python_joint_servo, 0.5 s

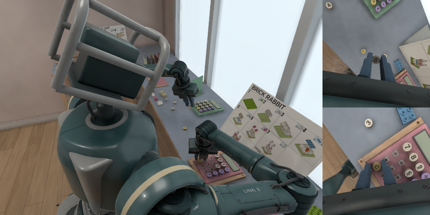R joints 78 23 -93 114 -114 73 41, 386 22 48, 18 25 -95, 80 -60 -1, 24. L joints 85 55 -77 111 -105 88 83, 496 237 165, 34 -1 -94, 44 -88 17, 18. Torso joints 308. Base. Camera -74 -426 715, 44 71 -55, 84 -54 -3
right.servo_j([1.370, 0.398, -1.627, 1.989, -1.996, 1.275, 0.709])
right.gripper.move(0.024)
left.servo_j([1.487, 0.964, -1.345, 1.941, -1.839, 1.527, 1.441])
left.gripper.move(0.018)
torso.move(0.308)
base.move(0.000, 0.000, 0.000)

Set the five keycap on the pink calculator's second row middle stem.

right.servo_j([1.393, 0.387, -1.637, 1.982, -1.978, 1.267, 0.716])
left.servo_j([1.488, 0.963, -1.345, 1.941, -1.837, 1.529, 1.441])
left.gripper.move(0.013)
